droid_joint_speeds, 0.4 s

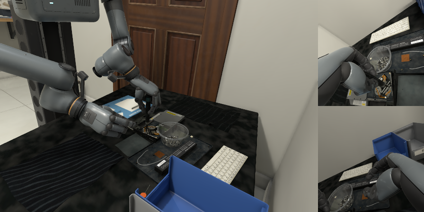R joints 29 61 -69 109 145 28 -10, 518 -96 642, 30 82 -49, 94 -35 0, 8, tips 17 29 123, 25 64 125, 6 44 75, -13 40 67. L joints 13 10 -54 93 -23 -94 84, 485 43 626, -2 9 -100, -86 -51 -3, 7, tips 17 -34 123, 24 -57 124, 6 -59 124, -14 -43 56. Torso joints 527. Base. Camera 883 -468 960, -50 74 -44, 81 59 7

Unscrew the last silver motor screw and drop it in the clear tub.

[0.00, 0.00, 0.00, 0.00, -0.01, 0.00, 0.01, 0.92, 0.000, 0.000, 0.000, 0.000, 0.000, 0.000, 0.000, 0.000, 0.000, 0.000, 0.000, 0.000, 0.05, 0.87, -0.06, 0.59, 1.00, 1.25, -1.58, 1.00, 0.000, 0.000, 0.000, 0.000, 0.000, 0.000, 0.000, 0.000, 0.000, 0.000, 0.000, 0.000, 0.001, 0.000, 0.000, 0.000]
